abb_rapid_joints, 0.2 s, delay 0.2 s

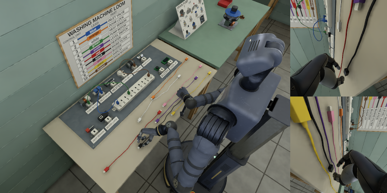R joints 3 19 -58 109 -46 -107 31, 360 -191 34, -2 -76 -64, 100 -2 0, 10, tips 15 28 124, 16 64 125, 6 43 74, -10 40 66, -21 39 59. L joints -8 31 -40 117 -41 -91 28, 369 303 35, 1 76 -64, -100 1 0, 12, tips 16 -28 124, 16 -67 125, 6 -43 74, -10 -40 66, -21 -39 59. Torso joints 782. Base. Camera 77 681 1194, 35 -47 -81, -78 -62 3
T_ROB_R: MoveAbsJ [3.5,19.0,-57.8,109.2,-45.9,-106.7,31.5], vmax, fine, tool0;
T_ROB_R: g_MoveTo 10.2;
T_ROB_R: Set_thumb [15.5,28.2,123.9];
T_ROB_R: Set_index [15.7,63.7,124.6];
T_ROB_R: Set_middle [6.3,43.2,73.8];
T_ROB_R: Set_ring [-9.9,40.0,65.7];
T_ROB_R: Set_little [-21.4,39.0,59.4];
T_ROB_L: MoveAbsJ [-8.0,31.2,-40.0,116.6,-41.4,-90.7,28.1], vmax, fine, tool0;
T_ROB_L: g_MoveTo 11.7;
T_ROB_L: Set_thumb [15.5,-28.1,123.9];
T_ROB_L: Set_index [15.7,-66.5,124.6];
T_ROB_L: Set_middle [5.8,-43.0,73.8];
T_ROB_L: Set_ring [-9.6,-40.2,65.7];
T_ROB_L: Set_little [-21.4,-38.9,59.1];
Set_torso [782.3];
Set_base [0.0,0.0,0.0];

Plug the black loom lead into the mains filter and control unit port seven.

T_ROB_R: MoveAbsJ [0.2,17.0,-54.6,105.7,-48.7,-101.6,31.6], vmax, fine, tool0;
T_ROB_R: g_MoveTo 5.3;
T_ROB_R: Set_thumb [15.5,33.1,122.9];
T_ROB_R: Set_index [15.9,59.3,123.9];
T_ROB_R: Set_middle [5.4,43.6,73.4];
T_ROB_R: Set_ring [-9.9,39.5,65.2];
T_ROB_R: Set_little [-20.6,39.5,59.1];
T_ROB_L: MoveAbsJ [-8.2,30.6,-40.6,113.0,-42.2,-88.5,30.7], vmax, fine, tool0;
T_ROB_L: g_MoveTo 3.9;
T_ROB_L: Set_thumb [15.5,-35.6,122.4];
T_ROB_L: Set_index [15.7,-60.4,123.3];
T_ROB_L: Set_middle [5.9,-43.6,72.1];
T_ROB_L: Set_ring [-10.0,-40.2,64.2];
T_ROB_L: Set_little [-21.1,-38.9,57.9];
